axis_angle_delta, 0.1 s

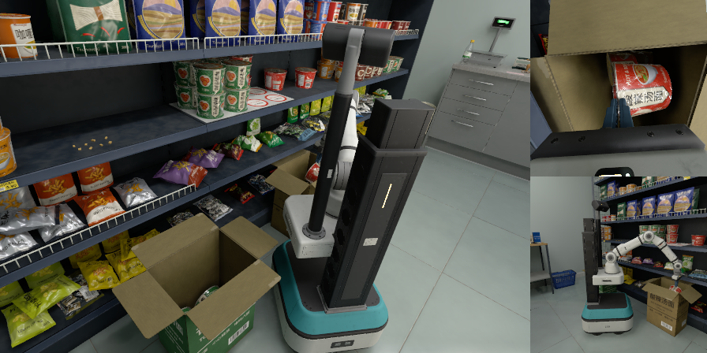R 677 -127 473, 9 17 -98, -77 -61 -17, 3. Base. Camera -870 520 1330, 84 -17 -52, -16 -98 8

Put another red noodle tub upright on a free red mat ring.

position: 0.1 1.0 5.9; rotation: 0.58 -0.81 0.00 8.6; gripper: 0.0
base: 0.0 0.0 0.0
